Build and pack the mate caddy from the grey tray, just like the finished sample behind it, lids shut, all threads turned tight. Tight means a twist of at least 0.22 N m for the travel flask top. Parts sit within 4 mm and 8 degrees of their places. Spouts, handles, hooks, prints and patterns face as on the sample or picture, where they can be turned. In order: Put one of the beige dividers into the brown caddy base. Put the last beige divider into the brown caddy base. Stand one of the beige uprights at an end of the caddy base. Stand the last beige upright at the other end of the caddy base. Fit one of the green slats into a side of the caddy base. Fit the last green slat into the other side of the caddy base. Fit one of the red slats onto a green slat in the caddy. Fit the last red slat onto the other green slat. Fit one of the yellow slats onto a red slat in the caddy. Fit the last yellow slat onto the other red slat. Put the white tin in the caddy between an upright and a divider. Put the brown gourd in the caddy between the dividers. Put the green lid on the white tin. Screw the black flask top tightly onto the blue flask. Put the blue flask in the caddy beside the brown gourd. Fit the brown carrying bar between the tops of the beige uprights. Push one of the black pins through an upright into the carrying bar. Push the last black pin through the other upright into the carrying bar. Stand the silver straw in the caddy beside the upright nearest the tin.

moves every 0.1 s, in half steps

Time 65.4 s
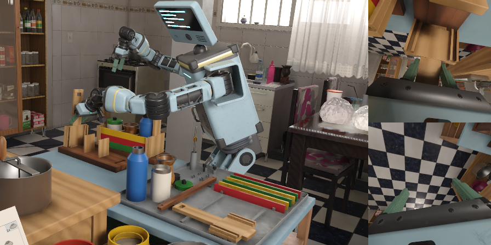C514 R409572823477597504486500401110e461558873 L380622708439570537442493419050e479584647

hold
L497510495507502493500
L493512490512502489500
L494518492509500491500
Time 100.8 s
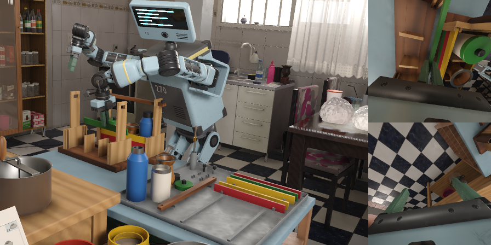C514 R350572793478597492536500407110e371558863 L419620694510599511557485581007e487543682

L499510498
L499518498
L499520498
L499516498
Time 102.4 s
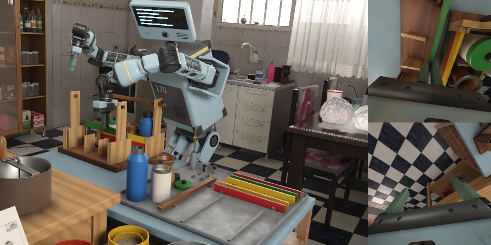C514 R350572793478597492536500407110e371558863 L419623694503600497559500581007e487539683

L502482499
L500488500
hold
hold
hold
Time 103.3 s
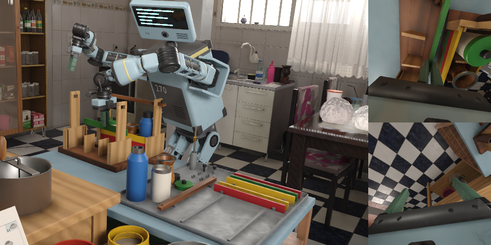C514 R350572793478597492536500407110e371558863 L419620693508600502559494581007e486540683

L499498498511500495500
L500498500509500496500
L500506500510500493500
L499514498510500493500
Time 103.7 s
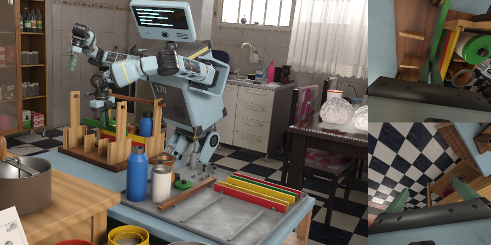C514 R350572793478597492536500407110e371558863 L419621693512599509559485580007e485543683

L499514498
L500508500
L503502498
L507502495
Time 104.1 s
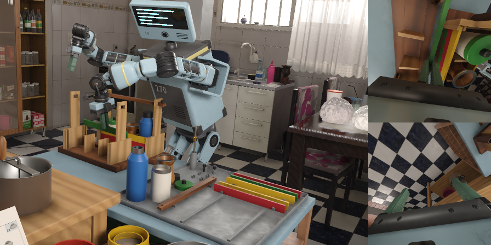C514 R350572793478597492536500407110e371558863 L419622693513599511558484579007e485545683

L505504497499498498500
L500506500498498497500
L498506501
L497506502
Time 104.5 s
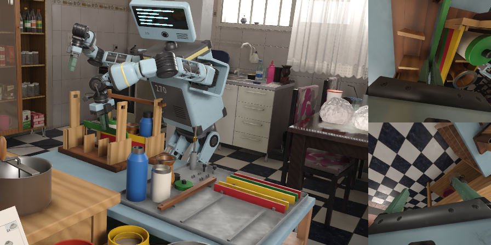C514 R350572793478597492536500407110e371558863 L419623693514598510558484580007e484546683

L496506498
L494502495495502503500
L497502495485502510500e504476502
L499502498477500516500
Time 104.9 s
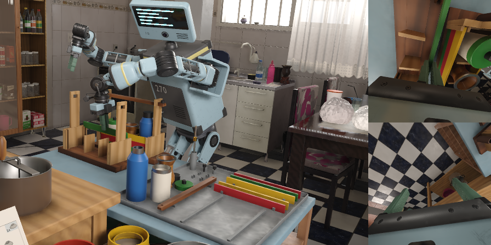C514 R350572793478597492536500407110e371558863 L419624693510599503558491581007e484544684

L503504500482500515500
L504504502490502510500
hold
L500500503
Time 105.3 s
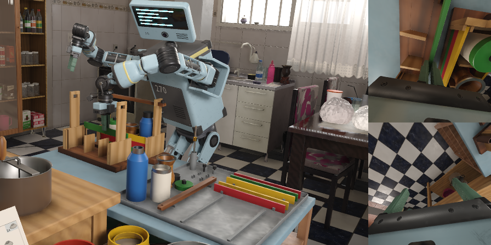C514 R350572793478597492536500407110e371558863 L419625693504600496559501581007e486540683

hold
hold
L500516500
L500532500
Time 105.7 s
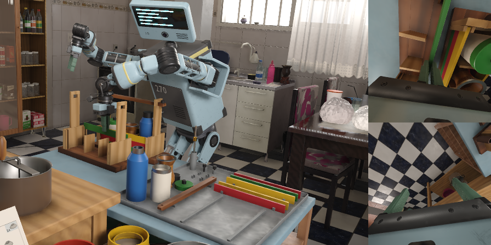C514 R350572793478597492536500407110e371558863 L419627693504600496559501581007e486541683

L502546499
L501554502
L501560502
L500558500e485528506
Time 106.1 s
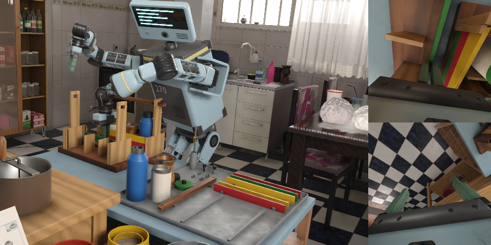C514 R350572793478597492536500407110e371558863 L419639693504600496558501581007e484548683

L500548500
L500536500
L501526502
L503518500
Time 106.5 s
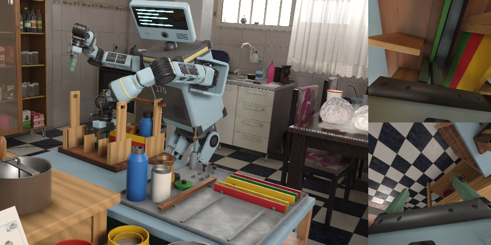C514 R350572793478597492536500407110e371558863 L419646693504600496558501581007e481552684

L503510500
hold
L502506499
L500504500
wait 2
L502502499499500498512
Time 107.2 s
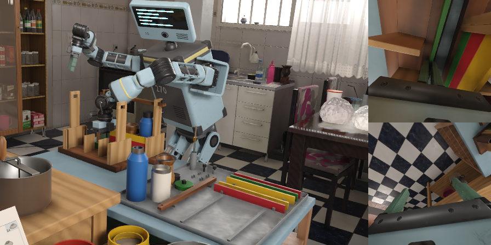C514 R350572793478597492536500407110e371558863 L419647693504600496558501581007e481553684

hold
L500502500
hold
L500500500
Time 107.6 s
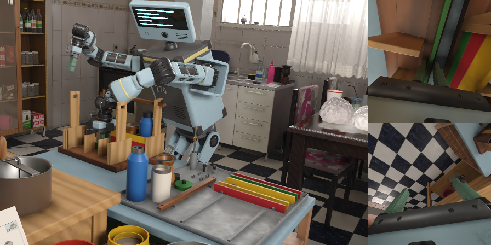C514 R350572793478597492536500407110e371558863 L419647693505600496558501581019e481553684

hold
hold
L498484501
L498466501
L498444501
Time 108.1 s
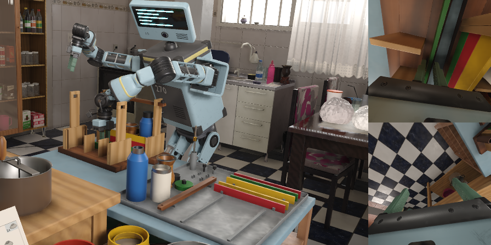C514 R350572793478597492536500407110e371558863 L419643693505600496558501581019e482551684

L498428501
L503412498e520446498
L511402495e529436497
L522398487e541436493
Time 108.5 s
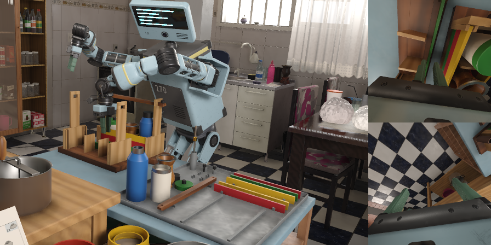C514 R350572793478597492536500407110e371558863 L420625693504600496558501581019e486539683

L538404481
L552416473
L562420466
L576440462
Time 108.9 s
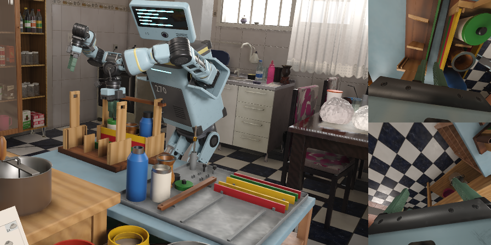C514 R350572793478597492536500407110e371558863 L430606688504600496559501581019e501528679

L584454456499500498500e587472478
L589470452e589492474
L592480453499500496500e595516468
L596492452e598538465
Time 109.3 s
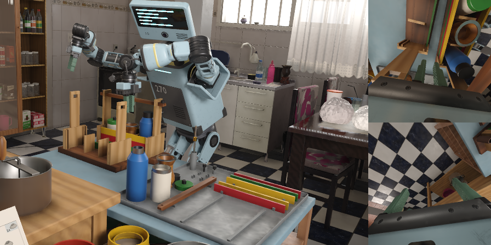C514 R350572793478597492536500407110e371558863 L450598678506600495559501581019e521527673

L596500452498500497500e598540473
L597510454498500497500e597548478
L597514457498498497500
L597522457498498497500e594550495
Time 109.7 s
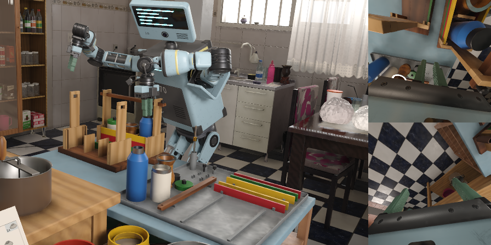C514 R350572793478597492536500407110e371558863 L471600668507600494558501581019e543537668

L597524457497500495500e593556500
L596528459e589552508
L594530461498500497500
L596534462
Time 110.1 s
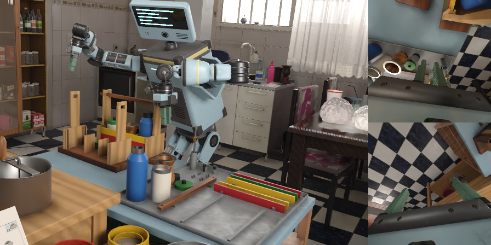C514 R350572793478597492536500407110e371558863 L492606659509599492558501581019e563548670

L595536465498500497500
L596538467498500494500
L595540468
L593542469498498497500
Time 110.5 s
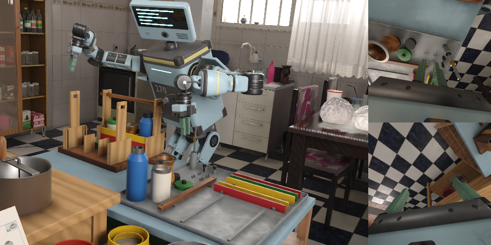C514 R350572793478597492536500407110e371558863 L513614651512599492559500581019e580559677

L594544471
L594544473498500497500
L593546476497500495500
L594548478
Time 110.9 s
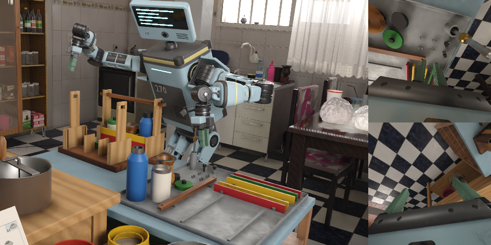C514 R350572793478597492536500407110e371558863 L533624645514599490558500581019e593569688

L594550481498500497500e545534554
L590552486498500497500e538532551
L582552491498500497500e533522547
L561546496e521516534
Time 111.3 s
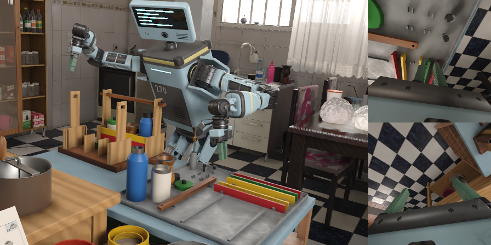C514 R350572793478597492536500407110e371558863 L553636642516598489558500581019e602575699

L536536499499500498500
L514520500
L504506499
hold
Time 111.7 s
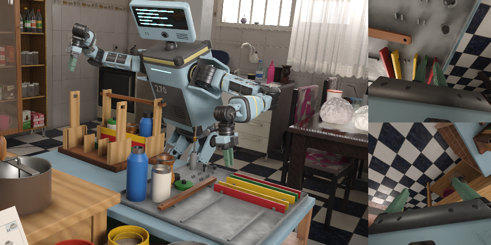C514 R350572793478597492536500407110e371558863 L558641642516598488558500582019e604576701

hold
B501500500
B509497500
B523491501
B535487502
